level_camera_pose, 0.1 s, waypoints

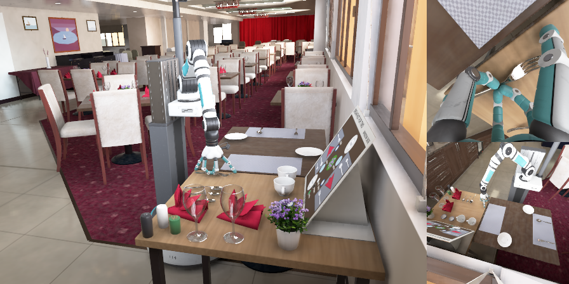R -28 652 1558, 0 100 0, -29 0 -96, 5, tips 0 -10 133, 101 -33 138, 6 8 132, -7 10 133, -100 -32 139. Base. Camera 659, -1 30 95, 100 4 0
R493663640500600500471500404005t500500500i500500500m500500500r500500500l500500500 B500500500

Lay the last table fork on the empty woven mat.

R493653640500600500472500404000t500506495i489504506m497496497r503495496l510503505
